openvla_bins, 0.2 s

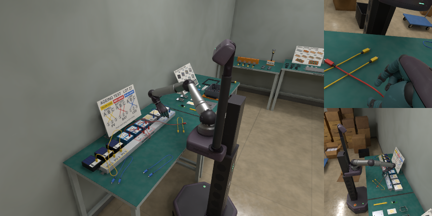R 43 72 1872, 30 76 58, 46 41 -78, 12, tips 15 28 124, 15 66 125, 7 43 74, -10 41 65, -21 39 59. Base. Camera 1040, 0 -88 -47

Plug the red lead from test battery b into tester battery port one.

128 129 128 128 128 128 32 128 128 128 128 128 128 128 128 128 128 128 128 128 128 128 128 128 128
